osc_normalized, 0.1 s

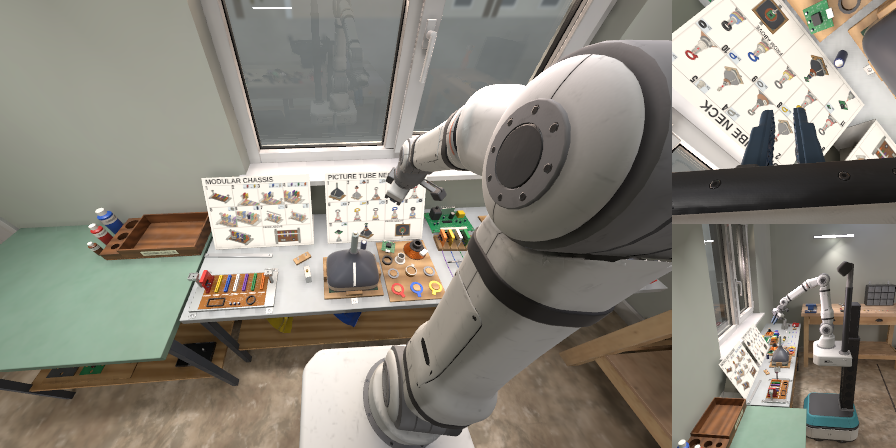R 534 -67 335, 49 -7 -87, -68 60 -43, 17. Base. Camera 4 146 771, 69 -4 -72, -5 -100 0

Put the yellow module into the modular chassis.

[0.032, -0.149, -0.061, 0.033, -0.018, -0.129, 0.69, 0.000, 0.000, 0.000]
